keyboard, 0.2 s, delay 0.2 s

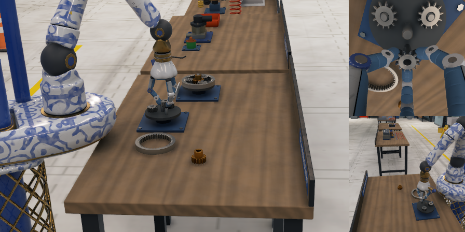R -71 724 1883, 0 100 0, 99 0 -13, 27, tips 0 -20 147, 19 11 146, -19 12 145. Base. Camera 821, -2 38 92, 100 6 0

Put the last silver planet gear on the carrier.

> f5 x15
